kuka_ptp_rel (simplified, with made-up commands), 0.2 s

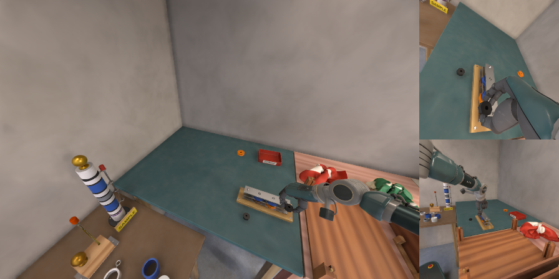R joints 52 88 -71 109 100 -38 -28, 449 -334 904, -1 0 -100, 77 64 0, 24, tips 15 24 124, 24 63 125, 6 62 126, -10 43 56, -22 42 51. Torso joints 714. Base. Camera 140 -7 1454, 82 -1 -57, -2 -100 0

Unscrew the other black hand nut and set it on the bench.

PTP_REL {A1 -1.49, A2 2.81, A3 -1.02, A4 7.15, A5 -14.43, A6 3.90, A7 20.38}
GRIP(8.7)
SET_thumb({thumb_x 0.1, thumb_y 3.3, thumb_z -1.1})
SET_index({index_x -1.0, index_y -1.2, index_z 0.0})
SET_middle({middle_x 0.1, middle_y -0.9, middle_z -1.2})
SET_base({forward 0.1, left 0.0, turn_left 0.05})
